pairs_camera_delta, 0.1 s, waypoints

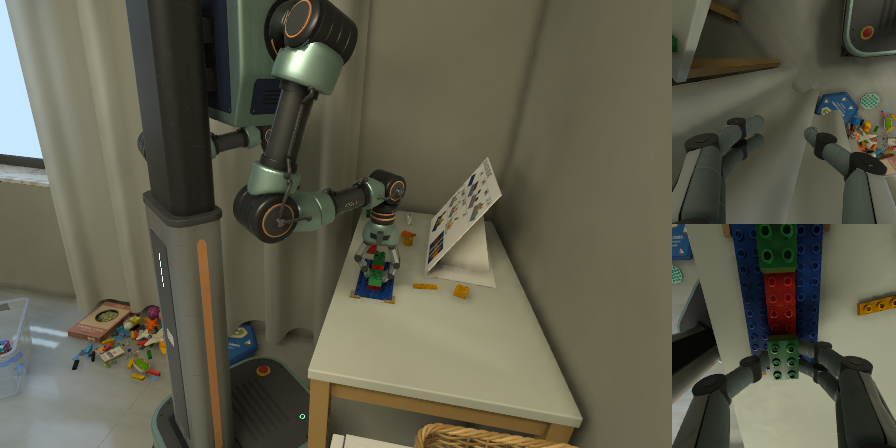R 104 127 1024, -6 92 40, 98 12 -14, 25, tips 0 -22 145, 12 21 146, -12 21 146. L -177 -108 1385, 15 75 64, -82 46 -34, 43, tips 0 31 145, 12 -30 147, -12 -30 147. Base. Camera 569, 6 -92 -40

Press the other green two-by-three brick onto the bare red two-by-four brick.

R: position x=-1 y=+3 z=+1 rotation rx=-0.1 ry=-0.3 rz=-0.3 grip=-15 thumb thumb_x=+0 thumb_y=+25 thumb_z=-11 index index_x=+0 index_y=-19 index_z=-7 middle middle_x=+0 middle_y=-19 middle_z=-7 | L: position x=+1 y=+0 z=+0 thumb thumb_x=+0 thumb_y=+0 thumb_z=+0 index index_x=+0 index_y=+0 index_z=+0 middle middle_x=+0 middle_y=+0 middle_z=+0 | base forward=+0 left=+0 turn_left=+0.0
